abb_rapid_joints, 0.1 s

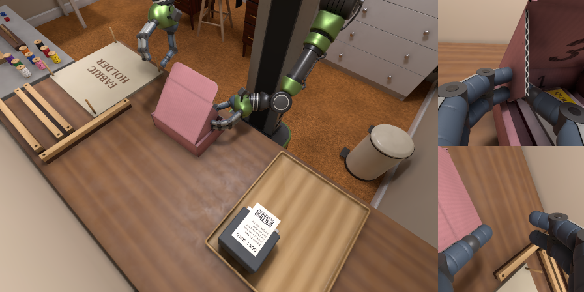R joints -6 -8 118 23 -100 14, 512 -107 265, 72 27 -64, 69 -30 66, 38, tips 0 -29 146, 12 27 147, -12 27 147. L joints 0 -10 59 111 -61 -41, 485 91 102, 96 -27 -10, -27 -96 0, 0, tips 0 9 144, 12 -6 145, -12 -7 146. Torso joints 829. Base. Camera 837 398 690, -42 -33 -84, -64 77 1
T_ROB_R: MoveAbsJ [-5.7,-8.0,117.7,23.1,-99.8,13.9], vmax, fine, tool0;
T_ROB_R: g_MoveTo 38.3;
T_ROB_R: Set_thumb [0.0,-28.7,145.9];
T_ROB_R: Set_index [11.5,26.9,146.6];
T_ROB_R: Set_middle [-11.5,26.7,147.1];
T_ROB_L: MoveAbsJ [-0.4,-9.8,59.5,110.5,-61.3,-40.6], vmax, fine, tool0;
T_ROB_L: g_MoveTo 0.0;
T_ROB_L: Set_thumb [0.0,9.4,144.3];
T_ROB_L: Set_index [11.5,-6.0,145.2];
T_ROB_L: Set_middle [-11.5,-6.9,146.0];
Set_torso [829.0];
Set_base [0.0,0.0,0.0];

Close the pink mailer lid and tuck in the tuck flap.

T_ROB_R: MoveAbsJ [-22.0,-4.9,117.5,8.2,-103.6,24.6], vmax, fine, tool0;
T_ROB_R: g_MoveTo 38.5;
T_ROB_R: Set_index [11.5,27.6,146.5];
T_ROB_R: Set_middle [-11.5,26.8,147.0];
T_ROB_L: MoveAbsJ [-0.4,-9.7,59.3,110.2,-61.3,-40.3], vmax, fine, tool0;
T_ROB_L: Set_thumb [0.0,-1.1,139.3];
T_ROB_L: Set_index [11.5,4.0,141.2];
T_ROB_L: Set_middle [-11.5,1.0,142.8];
Set_base [0.0,0.1,0.0];
